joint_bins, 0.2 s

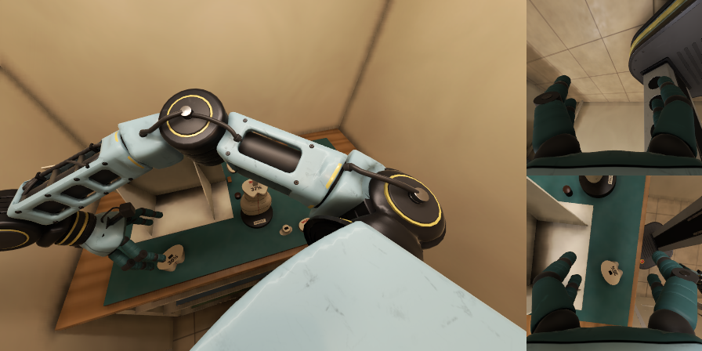R joints 101 -13 -112 64 113 -102 -86, 408 25 1045, -18 -44 -88, -92 38 0, 101, tips 19 -58 131, 19 58 131, -19 58 131, -19 -58 131. L joints -7 20 -83 23 -85 21 -60, -79 289 505, -42 -12 -90, 62 -76 -19, 112, tips 19 66 131, 19 -66 131, -19 -66 131, -19 66 131. Torso joints 783. Base. Head -46 50. Camera 106 -53 1479, 44 -46 -77, -72 -70 0

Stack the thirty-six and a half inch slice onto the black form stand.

121 130 127 119 133 132 147 229 128 128 128 128 128 128 128 128 128 128 128 128 128 128 128 128 128 128 128 255 128 128 128 128 128 128 128 128 128 128 128 128 128 128 128 128 128 128
